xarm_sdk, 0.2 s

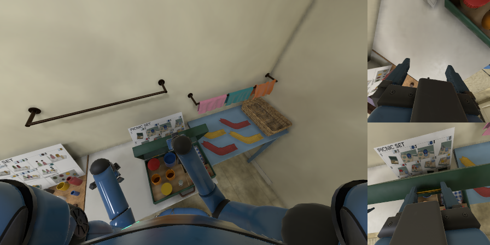R 511 58 372, 57 23 -79, 37 -93 0, 60. L 372 411 203, 14 15 -98, -66 -72 -21, 94. Base. Head 0 50. Camera 152 1 982, 62 0 -78, 0 -100 0
right.set_servo_cartesian([511.0, 57.8, 371.9, 180.0, -38.0, 22.0])
right.set_gripper_position(540)
left.set_servo_cartesian([372.1, 411.4, 203.4, -168.0, -0.2, -42.8])
left.set_gripper_position(850)
base.move(0.0, 0.0, 0.0)
head.move(0.1, 50.1)

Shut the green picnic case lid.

right.set_servo_cartesian([482.6, 46.4, 361.1, 180.4, -37.5, 21.7])
right.set_gripper_position(488)
left.set_servo_cartesian([371.8, 411.0, 203.7, -167.9, -0.2, -42.8])
base.move(-0.1, 0.1, 0.0)
head.move(0.0, 50.1)
